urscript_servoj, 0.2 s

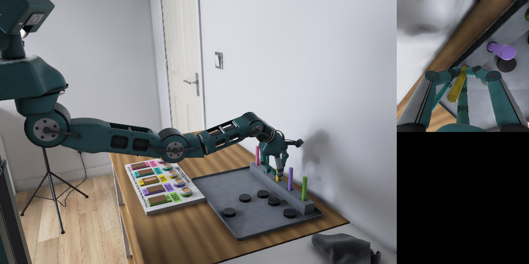R joints 3 64 39 17 -51 159, 789 4 77, 25 6 -97, -94 -23 -26, 9, tips 0 -13 152, 12 7 152, -10 6 152. Torso joints 536. Base. Camera 170 -941 618, 31 89 -32, 94 -34 -6
servoj([0.0464, 1.1255, 0.6776, 0.3050, -0.8888, 2.7772])
rq_move(239)
set_thumb([0.000, -0.013, 0.152])
set_index([0.012, 0.007, 0.152])
set_middle([-0.010, 0.006, 0.152])
set_torso([0.536])
set_base([0.000, 0.000, 0.0000])

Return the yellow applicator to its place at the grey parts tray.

servoj([0.0463, 1.1226, 0.6483, 0.3139, -0.8551, 2.7635])
rq_move(255)
set_thumb([0.000, -0.007, 0.149])
set_index([0.004, 0.002, 0.147])
set_middle([-0.002, 0.001, 0.148])
